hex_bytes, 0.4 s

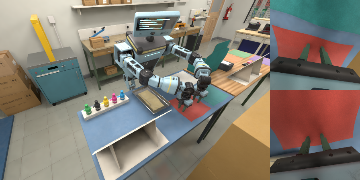R 368 727 658, 0 100 1, 53 0 -85, 34. L 523 726 755, 0 100 0, 54 0 -84, 34. Base. Camera 740, 0 63 78, 100 1 0

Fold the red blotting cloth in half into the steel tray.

7FB7F8825800800800B14801800835800800800B0E800800800
